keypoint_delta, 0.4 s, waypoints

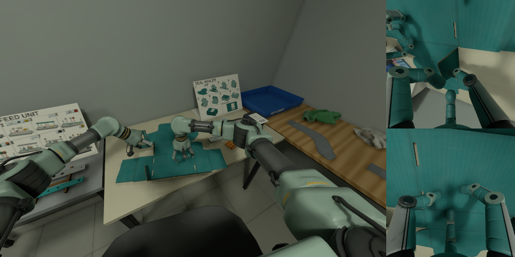R -59 595 462, 0 100 4, -96 -1 28, 48, tips 0 -30 145, 37 7 144, -25 14 146. L -247 542 496, 45 83 31, -69 55 -48, 9, tips 0 0 146, 16 -9 108, -17 -9 108. Base. Camera 1411, 0 65 76, 100 0 0

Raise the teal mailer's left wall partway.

R502510500490501504508500499t500500501i472513502m500499500 L397505452495510466511509456t500499499i500500500m500500500 B500500500
